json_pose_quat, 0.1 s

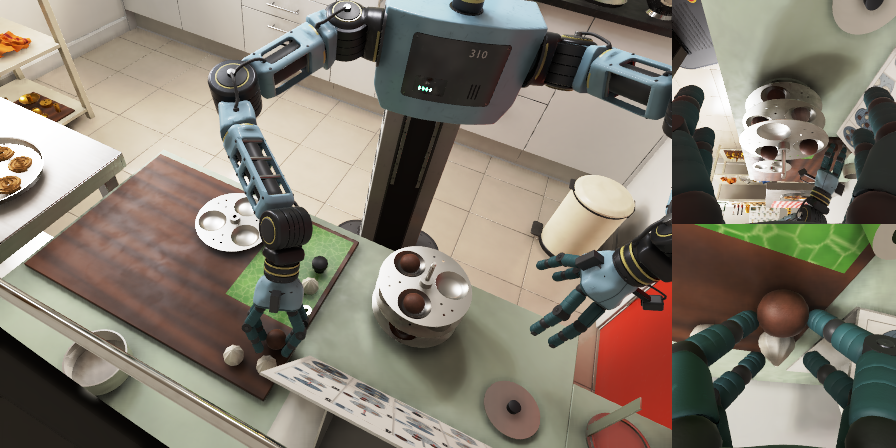R 639 -274 40, 50 1 -87, 0 100 0, 33, tips 18 -25 131, 19 24 132, -19 24 131, -19 -24 131. L 566 171 190, -10 -37 -92, 97 -26 0, 112, tips 19 66 131, 19 -66 131, -19 -66 131, -19 66 131. Base. Camera 973 -187 776, -65 -1 -76, -12 99 9
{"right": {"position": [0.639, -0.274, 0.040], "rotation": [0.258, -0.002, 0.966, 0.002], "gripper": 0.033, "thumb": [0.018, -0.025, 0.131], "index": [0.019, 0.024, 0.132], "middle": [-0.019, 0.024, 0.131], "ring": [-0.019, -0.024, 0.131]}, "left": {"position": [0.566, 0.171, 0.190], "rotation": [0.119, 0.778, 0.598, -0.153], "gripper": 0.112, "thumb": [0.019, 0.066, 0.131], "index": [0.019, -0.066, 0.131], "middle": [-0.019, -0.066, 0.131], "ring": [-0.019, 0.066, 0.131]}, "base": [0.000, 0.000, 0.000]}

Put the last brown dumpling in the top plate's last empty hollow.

{"right": {"gripper": 0.019, "thumb": [0.018, -0.023, 0.131], "index": [0.019, 0.021, 0.130], "middle": [-0.019, 0.020, 0.130], "ring": [-0.019, -0.020, 0.130]}}
